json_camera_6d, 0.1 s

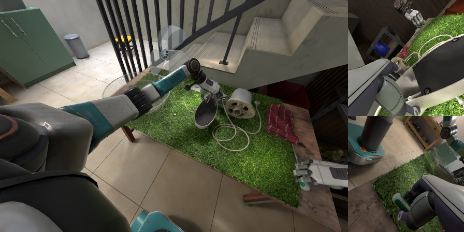R 499 248 448, 4 54 84, -96 -20 18, 19, tips 16 29 122, 21 63 123, 4 63 122, -13 59 120, -27 60 108. L 211 -88 657, 24 55 80, -89 -21 41, 71, tips 15 -5 122, 21 -95 121, 4 -88 123, -12 -87 120, -28 -88 105. Camera 544, 0 -64 -77
{"right": {"position": [0.499, 0.248, 0.448], "rotation": [-0.260, 0.817, -0.515, -0.965, -0.195, 0.176], "gripper": 0.019, "thumb": [0.016, 0.029, 0.122], "index": [0.021, 0.063, 0.123], "middle": [0.004, 0.063, 0.122], "ring": [-0.013, 0.059, 0.120], "little": [-0.027, 0.060, 0.108]}, "left": {"position": [0.211, -0.088, 0.657], "rotation": [-0.389, 0.809, -0.441, -0.890, -0.207, 0.406], "gripper": 0.071, "thumb": [0.015, -0.005, 0.122], "index": [0.021, -0.095, 0.121], "middle": [0.004, -0.088, 0.123], "ring": [-0.012, -0.087, 0.120], "little": [-0.028, -0.088, 0.105]}}

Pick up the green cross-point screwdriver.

{"right": {"position": [0.499, 0.240, 0.437], "rotation": [-0.259, 0.817, -0.515, -0.965, -0.196, 0.175], "gripper": 0.004, "thumb": [0.016, 0.044, 0.117], "index": [0.020, 0.054, 0.121], "middle": [0.004, 0.060, 0.121], "ring": [-0.012, 0.056, 0.119], "little": [-0.027, 0.060, 0.108]}, "left": {"position": [0.211, -0.088, 0.657], "rotation": [-0.388, 0.809, -0.441, -0.891, -0.205, 0.406], "gripper": 0.056, "thumb": [0.017, -0.020, 0.121], "index": [0.021, -0.091, 0.122], "middle": [0.004, -0.081, 0.123], "ring": [-0.012, -0.087, 0.120], "little": [-0.028, -0.088, 0.105]}}
